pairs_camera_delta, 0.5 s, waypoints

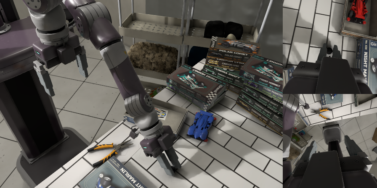R -195 -35 623, 1 74 67, -68 49 -54, 94. L 95 223 715, 46 87 17, -71 48 -52, 23. Camera 670, -1 -74 -67

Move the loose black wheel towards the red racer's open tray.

R: position x=+0 y=+0 z=+0 rotation rx=+0.0 ry=+0.0 rz=+0.0 | L: position x=+0 y=+1 z=+1 rotation rx=+0.0 ry=+0.0 rz=+0.0 grip=+40
